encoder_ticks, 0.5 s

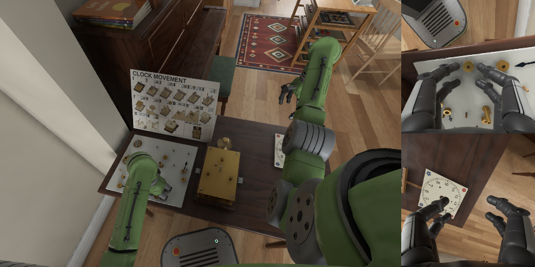R joints 35 23 63 26 58 -146 24, 521 -500 204, 0 0 -100, 100 0 0, 69, tips 18 -43 146, 18 43 147, -18 43 147, -18 -43 147. L joints -18 -45 66 82 46 -128 -60, 346 109 24, 0 0 -100, 57 82 0, 30, tips 19 23 146, 18 -23 146, -18 -22 146, -18 23 146. Torso joints 703. Base. Camera 103 -17 758, 55 -12 -82, -21 -98 0
2441,2309,2765,2341,2712,391,2318,69,18,-43,146,18,43,147,-18,43,147,-18,-43,147,1840,1533,2798,2978,2572,587,1364,30,19,23,146,18,-23,146,-18,-22,146,-18,23,146,703,0,0,2048

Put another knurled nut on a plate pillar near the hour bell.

2442,2309,2765,2341,2712,391,2318,69,18,-43,146,18,43,147,-18,43,147,-18,-44,147,1840,1532,2796,2980,2570,589,1361,21,19,18,146,18,-19,146,-18,-18,146,-18,18,146,703,0,0,2048
